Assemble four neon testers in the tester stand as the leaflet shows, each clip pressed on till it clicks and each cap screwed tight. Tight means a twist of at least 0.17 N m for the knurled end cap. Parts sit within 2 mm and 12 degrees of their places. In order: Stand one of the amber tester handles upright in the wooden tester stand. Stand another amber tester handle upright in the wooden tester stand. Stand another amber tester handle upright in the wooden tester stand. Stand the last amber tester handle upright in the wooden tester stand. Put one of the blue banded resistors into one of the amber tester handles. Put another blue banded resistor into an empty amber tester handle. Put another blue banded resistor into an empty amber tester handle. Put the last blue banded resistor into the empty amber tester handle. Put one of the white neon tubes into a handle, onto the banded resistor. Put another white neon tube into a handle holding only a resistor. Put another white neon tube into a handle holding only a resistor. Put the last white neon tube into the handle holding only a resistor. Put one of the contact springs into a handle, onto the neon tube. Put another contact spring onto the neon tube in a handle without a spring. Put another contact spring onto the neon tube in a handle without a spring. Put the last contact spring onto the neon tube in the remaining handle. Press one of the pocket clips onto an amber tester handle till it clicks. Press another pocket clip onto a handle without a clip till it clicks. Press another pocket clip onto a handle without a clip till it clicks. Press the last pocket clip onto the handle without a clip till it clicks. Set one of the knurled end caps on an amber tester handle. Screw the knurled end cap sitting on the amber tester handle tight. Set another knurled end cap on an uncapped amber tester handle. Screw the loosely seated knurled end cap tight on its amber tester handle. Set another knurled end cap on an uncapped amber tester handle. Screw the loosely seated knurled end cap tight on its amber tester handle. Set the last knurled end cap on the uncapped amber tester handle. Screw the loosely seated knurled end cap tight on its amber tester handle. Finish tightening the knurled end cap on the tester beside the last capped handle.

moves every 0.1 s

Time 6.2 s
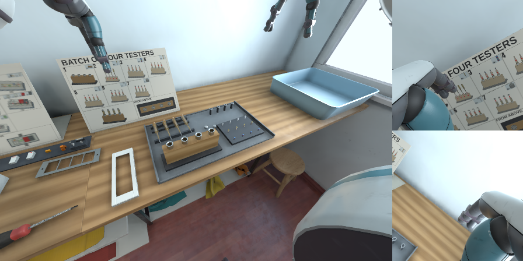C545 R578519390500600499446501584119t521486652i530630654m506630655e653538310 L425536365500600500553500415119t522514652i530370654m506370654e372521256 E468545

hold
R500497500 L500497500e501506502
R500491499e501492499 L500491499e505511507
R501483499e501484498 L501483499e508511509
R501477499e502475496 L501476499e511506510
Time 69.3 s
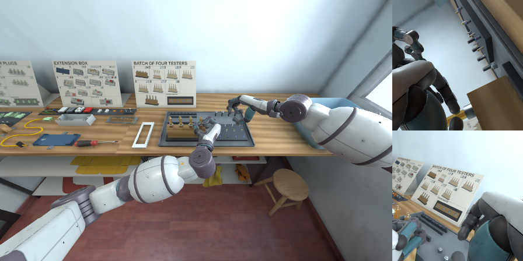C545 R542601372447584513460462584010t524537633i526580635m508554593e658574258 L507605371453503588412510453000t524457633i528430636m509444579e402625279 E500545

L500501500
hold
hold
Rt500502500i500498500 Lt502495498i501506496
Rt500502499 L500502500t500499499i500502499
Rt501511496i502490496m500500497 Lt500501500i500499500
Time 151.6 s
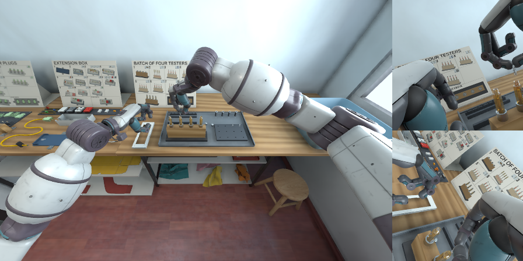C545 R481593370500600500435500576000t524547633i528566636m509554583e605568315 L446603365540580545493551414010t524464633i526420635m509446592e368625232 E500545

R500505500
hold
hold
hold
R500501500
R500504500
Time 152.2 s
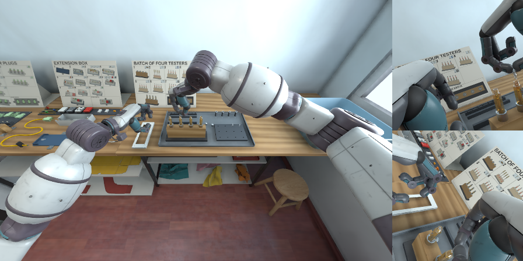C545 R481594370499600500435500576000t524547633i528566636m509554583e605569314 L446603365540580545493551414010t524464633i526420635m509446592e368625232 E500545

R499506500
R499506500
R499506500
R500505500
R500504500
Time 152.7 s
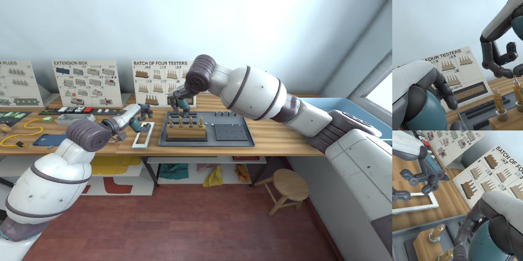C545 R481597370499600500435500576000t524547633i528566636m509554583e605570314 L446603365540580545493551414010t524464633i526420635m509446592e368625232 E500545

hold
hold
hold
R500499500i500498499
R500498500t500501500i500499500
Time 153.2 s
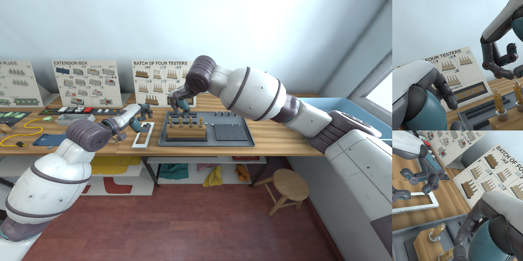C545 R481597370499600500435500576000t524547633i528566636m509554583e605571314 L446603365540580545493551414010t524464633i526420635m509446592e368625232 E500545

R500497500t500499500i500501500
R501496500
R505493501t500498500i500503500m500500502
R511490503t500495500i499507500m500500505
R523491505t500493500i499509500m500500507
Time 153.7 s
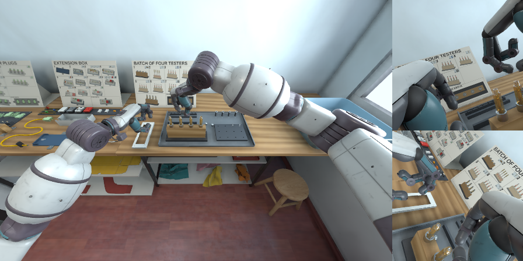C545 R483594370499600500435500576000t524543634i527571636m509554586e606569314 L446603365540580545493551414010t524464633i526420635m509446592e368625231 E500545

R535494508t500495500m500500506e527493487
R547497510t500498500m500500504e534493482
R553497512m500500503e538494478
R555498512t500501500e537496476
R555497513e535495476
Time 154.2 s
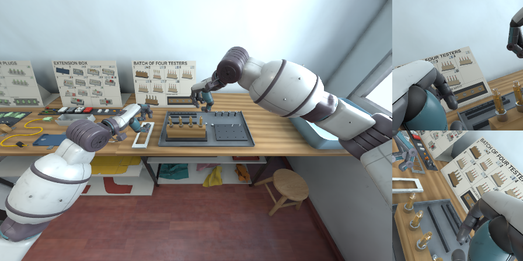C545 R505592375499600500435499576005t524540633i527576636m509554592e622566305 L446603365540580545493551414010t524464633i526420635m509446592e368625231 E500545

R555501513e533496475
R554506513
R551516513
R547527514
R544534514
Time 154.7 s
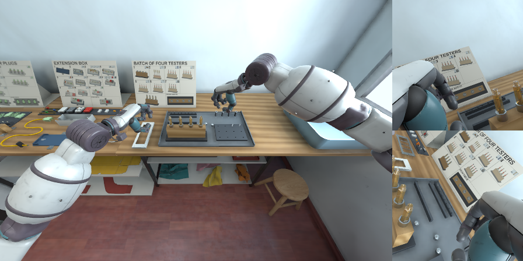C545 R533600383499600500435499576004t524541633i527576636m509554593e636567292 L446603365540580545493551414010t524464633i526420635m509446592e368625232 E500545

R542535514e516507480
R542536514e515506481
R540535513
R532535510
R522531507
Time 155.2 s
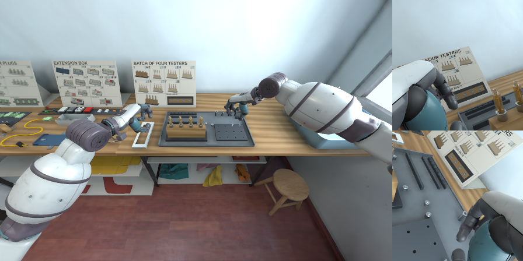C545 R552617389499600500435499576004t524541633i527576636m509554593e643571283 L446603365540580545493551414010t524464633i526420635m509446592e368625232 E500545

R510525504
R503517501
R499508500
hold
hold
R500500500
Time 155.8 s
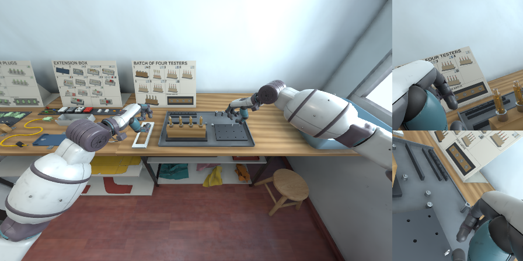C545 R554623390499600500435499576004t524541633i527576636m509554593e643574282 L446603365540580545493551414010t524464633i526420635m509446592e368625232 E500545

hold
R499502499
R498507498
R497510497
R497511498
R498510498
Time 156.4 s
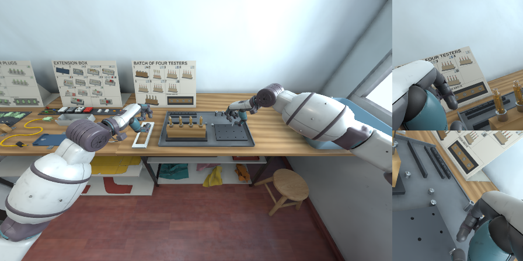C545 R553626389499600500435499576004t524541633i527576636m509554593e643575281 L446603365540580545493551414010t524464633i526420635m509446592e368625232 E500545

R499509499
R500506500
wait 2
R500500500
hold
Rt500502500i500497500
Rt500505500i500494500
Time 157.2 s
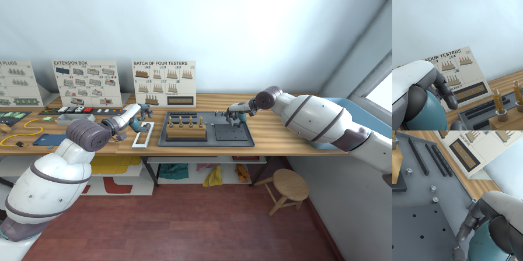C545 R553629389499600500435499576002t524542633i527574636m509554593e642577281 L446603365540580545493551414010t524464633i526420635m509446592e368625232 E500545

hold
Rt500504500i501494500
Rt500503500i501494500
Rt500504500
Rt500504499i500497499
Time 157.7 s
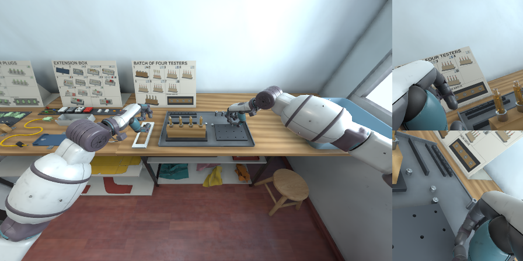C545 R553629389499600500435499576000t524548634i528566636m509554593e642577281 L446603365540580545493551414010t524464633i526420635m509446592e368625232 E500545

Rt500500499
R500499500t501501498i501496498m500500499
R500497500t501502498m500499496
R500494500
R500489500m500500496
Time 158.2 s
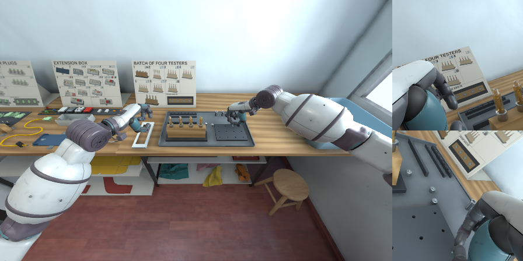C545 R553628389499600500435499576000t524547633i528565636m509553589e643576281 L446603365540580545493551414010t524464633i526420635m509446592e368625231 E500545

R499481500m500500496e502490502
R496470499m500500496e502486504
R491462497e500485507
R480460493m500501498e496487511
R469461490
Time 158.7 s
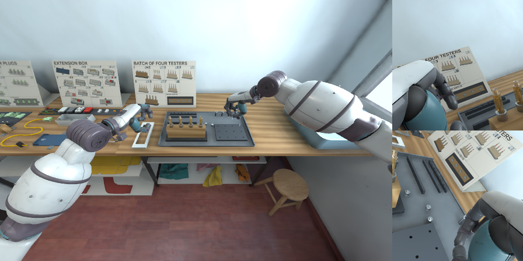C545 R547611387499600500435499576000t524547633i528565636m509554584e643571284 L446603365540580545493551414010t524464633i526420635m509446592e368625232 E500545

R463462488
R461464488
R460465487
R459467487
R456473486e480490523
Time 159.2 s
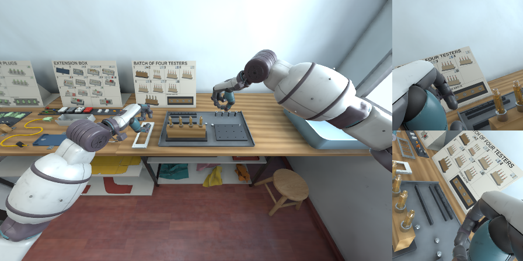C545 R529595381499600500435499576000t524547633i528565636m509554584e636566293 L446603365540580545493551414010t524464633i526420635m509446592e368625232 E500545

R453481486e478493523
R450491485e474498523
R448498484e471503523
R451502485e471504521
R456502487e473504519
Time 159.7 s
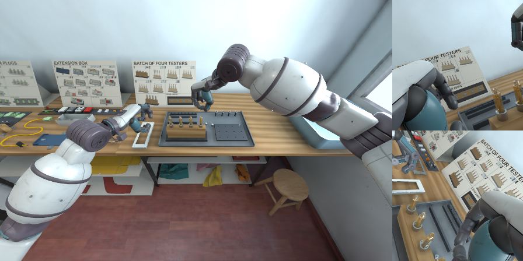C545 R503591373500600500435500576000t524547633i528565636m509554584e622566305 L446603365540580545493551414010t524464633i526420635m509446592e368626231 E500545

R465502490e479503514
R474505492
R485508496
R494510498
R499508500
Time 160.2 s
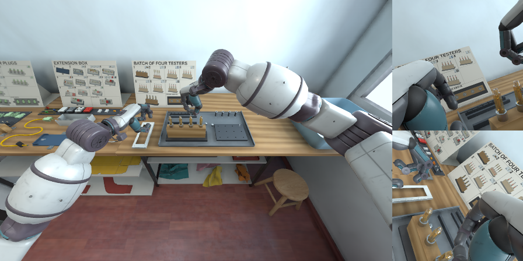C545 R493594370500600500435500576000t524547633i528565636m509554584e615568309 L446603365540580545493551414010t524464633i526420635m509446592e368625231 E500545

hold
R500500500
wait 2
R500502500
R500504501
R499506501
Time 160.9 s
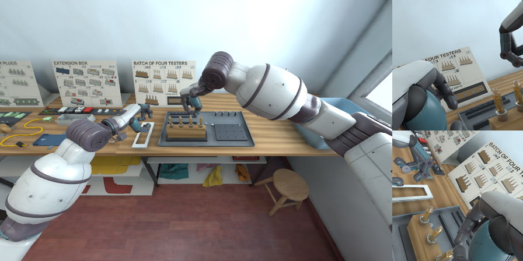C545 R493595370499600500435500576000t524547633i528565636m509554584e615568309 L446603365540580545493551414010t524464633i526420635m509446592e368625232 E500545

R499506501
R499506500
R500505500
R500504500
hold
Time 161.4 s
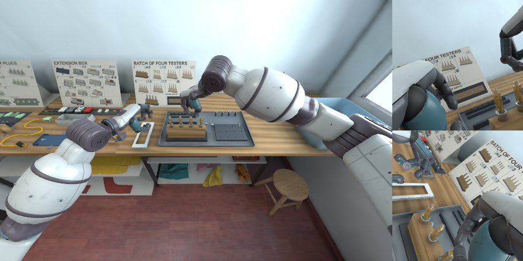C545 R493598370499600500435500576000t524547633i528565636m509554584e615570309 L446603365540580545493551414010t524464633i526420635m509446592e368625232 E500545

hold
hold
R500499500t500502499i500498499
R500498500t500499500i500500501
R500497500i500501500
R501496500t500499500
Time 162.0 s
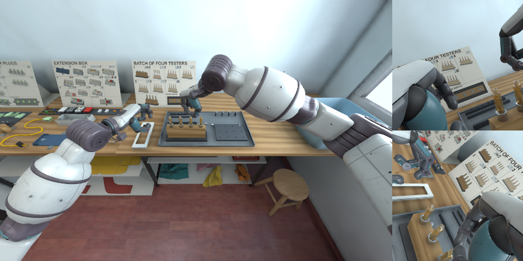C545 R493597370499600500435500576000t524546633i528566637m509554584e615570309 L446603365540580545493551414010t524464633i526420635m509446592e368625232 E500545

R504493501t500496500i499507499m500500504
R510490503t500493500i499509499m500500506
R521491507i499508500m500500507
R533494510t500497500i499504500
R543496513t500501500m500500503e528493482
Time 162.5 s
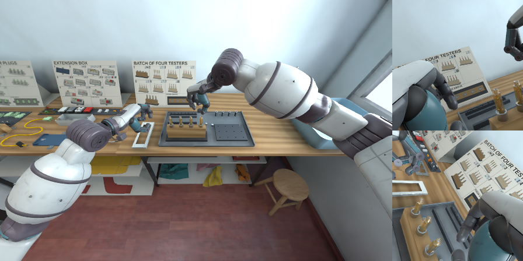C545 R501593373499600500435500576005t524539633i527575636m509554591e620568306 L446603365540580545493551414010t524464633i526420635m509446592e368625231 E500545

R550497515t500501500e530491480
R552498516e530493478
R552503515e528497477
R551510514
R550519513
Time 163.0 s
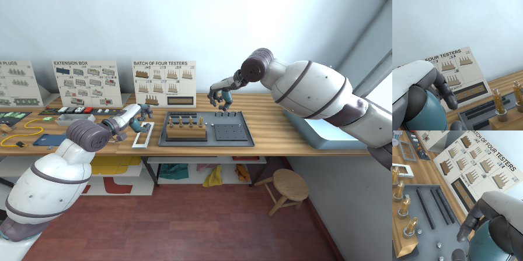C545 R529595381499600500435499576004t524540633i526576635m509554593e634565295 L446603365540580545493551414010t524464633i526420635m509446592e368625231 E500545

R548525512
R546528511
R545529511e518504478
R545529511e516503480
R545529511e514502482
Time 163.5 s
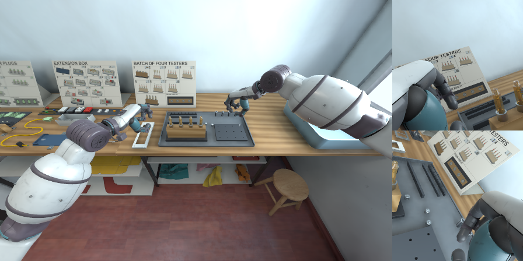C545 R552609387499600500435499576004t524540633i526576635m509554593e644568284 L446603365540580545493551414010t524464633i526420635m509446592e368625231 E500545

R543529510
R534529508
R523528505
R511522503
R504515501
